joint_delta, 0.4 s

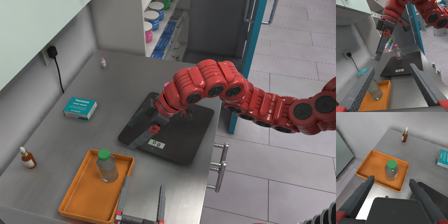R joints -37 17 26 25 41 -35 17, 719 43 219, 64 23 -73, 33 -94 0, 80. L joints 69 31 -23 -6 -99 34 -130, 632 196 221, 17 -98 -11, -95 -14 -27, 80. Torso joints 708. Camera 483 536 863, 17 -67 -72, -97 -25 0

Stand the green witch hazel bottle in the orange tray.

done
